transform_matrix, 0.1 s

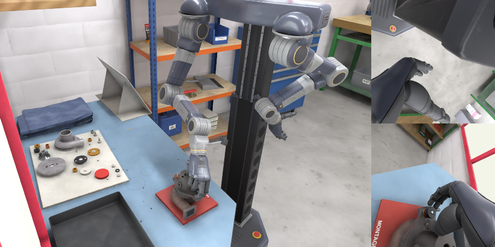R 402 110 100, 16 -11 -98, 58 82 0, 27, tips 15 26 125, 24 67 125, 6 68 126, -10 40 63, -21 39 58. L -147 185 191, -91 39 -14, -2 29 96, 96, tips 15 12 123, 21 -106 124, 4 -106 125, -13 -107 122, -28 -104 102. Base. Camera 1070 609 869, -66 -56 -50, -66 75 3
right matrix: -0.800 0.578 0.161 0.402 0.567 0.816 -0.111 0.110 -0.196 0.002 -0.981 0.100; gripper: 0.027; thumb: 0.015 0.026 0.125; index: 0.024 0.067 0.125; middle: 0.006 0.068 0.126; ring: -0.010 0.040 0.063; little: -0.021 0.039 0.058
left matrix: -0.413 -0.023 -0.910 -0.147 -0.875 0.288 0.390 0.185 0.253 0.957 -0.139 0.191; gripper: 0.096; thumb: 0.015 0.012 0.123; index: 0.021 -0.106 0.124; middle: 0.004 -0.106 0.125; ring: -0.013 -0.107 0.122; little: -0.028 -0.104 0.102
base: 0.000 0.000 0.000

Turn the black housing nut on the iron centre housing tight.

right matrix: -0.799 0.580 0.159 0.402 0.569 0.815 -0.114 0.109 -0.196 -0.001 -0.981 0.099; thumb: 0.015 0.026 0.124; middle: 0.006 0.068 0.125; ring: -0.010 0.040 0.066; little: -0.021 0.039 0.059
left matrix: -0.413 -0.022 -0.910 -0.148 -0.875 0.287 0.390 0.185 0.253 0.958 -0.138 0.191
